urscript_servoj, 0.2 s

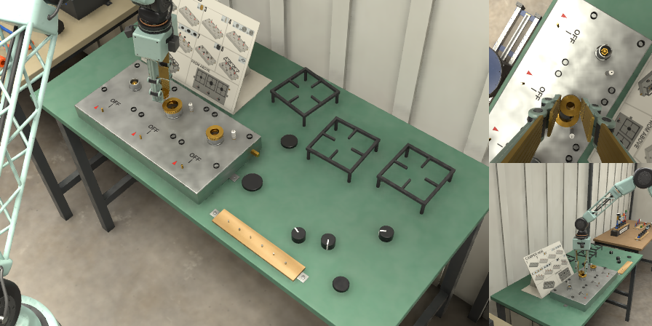R joints -22 45 91 7 47 83, 798 337 139, -7 7 -100, 91 40 -4, 40. Torso joints 147. Camera 22 -810 1435, 43 46 -78, 67 -74 -6
servoj([-0.3784, 0.7870, 1.5840, 0.1195, 0.8147, 1.4513])
rq_move(197)
set_torso([0.147])

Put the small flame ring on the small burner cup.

servoj([-0.4274, 0.8085, 1.5352, 0.1594, 0.8164, 1.4815])
rq_move(211)
